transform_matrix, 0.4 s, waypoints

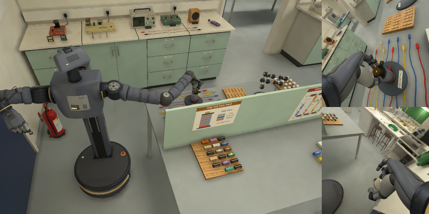R 357 -203 359, -12 17 -98, 82 57 0, 40, tips 15 9 116, 15 85 117, 7 43 74, -10 40 66, -22 39 59. L -142 843 128, 1 0 -100, 66 -75 0, 34, tips 16 -21 124, 24 -71 125, 6 -71 125, -10 -41 61, -21 -40 55. Base. Camera 1148 358 1238, -71 11 -70, 13 99 3
right matrix: -0.555 0.823 -0.117 0.357 0.806 0.568 0.168 -0.203 0.204 -0.001 -0.979 0.359; gripper: 0.040; thumb: 0.015 0.009 0.116; index: 0.015 0.085 0.117; middle: 0.007 0.043 0.074; ring: -0.010 0.040 0.066; little: -0.022 0.039 0.059
left matrix: 0.753 0.658 0.005 -0.142 0.658 -0.753 0.003 0.843 0.006 0.001 -1.000 0.128; gripper: 0.034; thumb: 0.016 -0.021 0.124; index: 0.024 -0.071 0.125; middle: 0.006 -0.071 0.125; ring: -0.010 -0.041 0.061; little: -0.021 -0.040 0.055
base: 0.000 0.000 0.000

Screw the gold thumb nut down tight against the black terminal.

right matrix: -0.555 0.823 -0.117 0.357 0.806 0.567 0.168 -0.203 0.205 -0.001 -0.979 0.359; gripper: 0.041; middle: 0.007 0.044 0.073; ring: -0.010 0.041 0.066
left matrix: 0.145 0.989 0.000 -0.141 0.989 -0.145 -0.001 0.844 -0.001 0.000 -1.000 0.128; gripper: 0.024; thumb: 0.015 -0.027 0.124; index: 0.023 -0.067 0.125; middle: 0.006 -0.066 0.125; ring: -0.010 -0.040 0.066; little: -0.021 -0.039 0.059
